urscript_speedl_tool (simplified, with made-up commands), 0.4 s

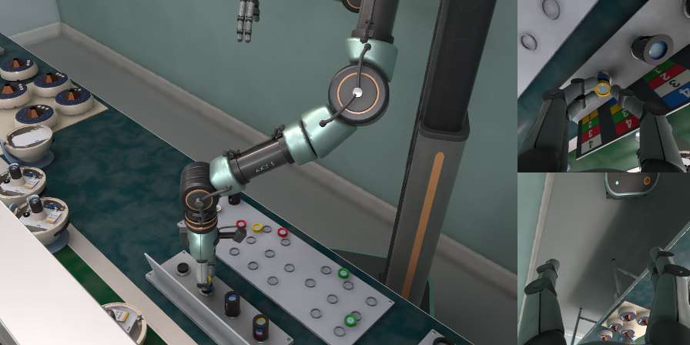R -20 627 1512, 0 100 0, -23 0 -97, 126, tips 0 -75 146, 12 74 147, -12 74 147. L -104 845 755, -1 100 0, 1 0 -100, 16, tips 0 18 145, 12 -16 147, -12 -16 146. Base. Camera 893, 0 61 79, 100 -1 0

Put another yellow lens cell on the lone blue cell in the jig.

right: speedl(in_tool([0.001, 0.000, 0.000, 0.00, 0.00, 0.00]), a=5)
right: rq_move(0)
right: set_thumb([0.000, 0.000, 0.000])
right: set_index([0.000, 0.000, 0.000])
right: set_middle([0.000, 0.000, 0.000])
left: speedl(in_tool([0.004, -0.001, 0.015, 0.04, -0.14, 0.00]), a=5)
left: rq_move(251)
left: set_thumb([0.000, 0.000, 0.000])
left: set_index([0.000, 0.000, 0.000])
left: set_middle([0.000, 0.000, 0.000])
set_base([0.000, 0.000, 0.000])
